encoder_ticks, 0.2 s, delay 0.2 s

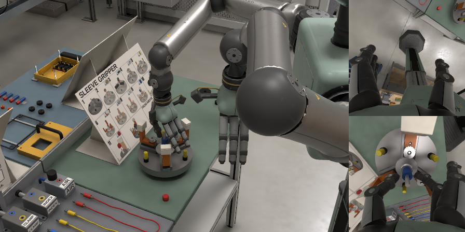R joints 96 44 -118 101 -66 1 8, 505 -263 119, -3 1 -100, -74 67 2, 33, tips 0 -26 145, 23 88 140, 0 25 147, -23 92 138. L joints 134 38 -87 140 -80 45 -73, 311 130 439, 0 0 -100, 0 -100 0, 126, tips 0 76 145, 23 -74 147, 0 -74 147, -23 -74 147. Torso joints 873. Base. Camera 386 990 1119, 5 -81 -59, -100 -6 -1
3137,2548,701,3194,1301,2059,2136,33,0,-26,145,23,88,140,0,25,147,-23,92,138,3568,2485,1056,3643,1134,2555,1215,126,0,76,145,23,-74,147,0,-74,147,-23,-74,147,873,0,0,2048

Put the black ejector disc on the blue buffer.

3197,2565,699,3231,1269,2093,2158,35,0,-27,145,23,102,129,0,25,147,-23,98,133,3571,2484,1058,3642,1133,2558,1214,126,0,76,145,23,-74,147,0,-74,147,-23,-74,147,871,0,0,2048
